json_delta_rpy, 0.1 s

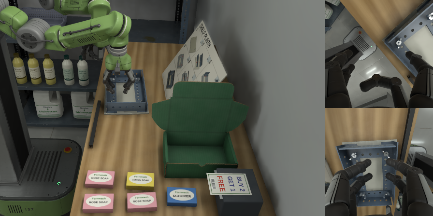R 488 -269 85, 0 0 -100, -100 -5 0, 30, tips 18 -23 146, 18 23 146, -18 23 146, -18 -23 146. L 391 -98 94, -7 5 -100, 76 -65 -9, 115, tips 19 66 147, 18 -65 147, -18 -65 147, -18 -22 98. Base. Camera 567 -1304 791, 7 79 -61, 100 -4 6

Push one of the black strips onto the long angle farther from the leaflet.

{"right": {"position": {"x": -13.6, "y": -19.4, "z": -0.1}, "rotation": {"roll": 0.1, "pitch": -0.1, "yaw": -0.6}}, "left": {"position": {"x": -0.3, "y": -0.2, "z": 0.1}}}
